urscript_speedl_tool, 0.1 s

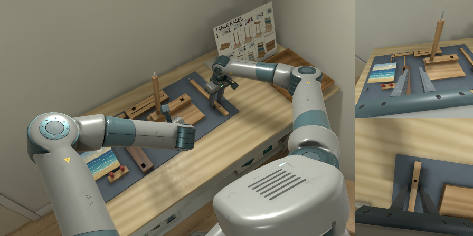R 189 1038 809, 0 100 0, -80 0 -60, 42. L -100 821 517, -43 70 56, 79 0 61, 35. Base. Camera 1061, -1 82 57, 100 1 0

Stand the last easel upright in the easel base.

speedl(in_tool([0.000, 0.000, 0.000, 0.00, 0.00, 0.00]), a=5) # right
rq_move(251) # right
speedl(in_tool([0.000, 0.000, 0.000, 0.00, 0.00, 0.00]), a=5) # left
rq_move(185) # left
set_base([0.000, 0.000, 0.00])
